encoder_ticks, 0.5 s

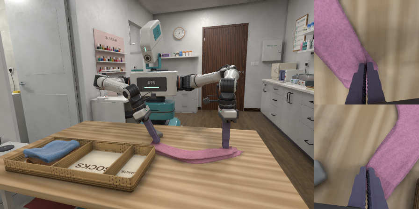R joints 99 4 -104 63 -59 61 -42, 534 107 807, -2 44 -90, 100 5 1, 4. L joints 110 50 -120 69 -73 82 -73, 546 414 804, 0 0 -100, -100 -6 0, 4. Torso joints 212. Base. Camera 1335 280 1137, -96 -20 -19, -20 98 -3
3170,2095,860,2762,1377,2745,1572,4,3301,2618,683,2832,1218,2978,1221,4,212,0,0,2048

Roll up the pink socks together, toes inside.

3171,2092,862,2756,1379,2750,1570,39,3303,2617,684,2829,1219,2982,1219,40,212,0,0,2048
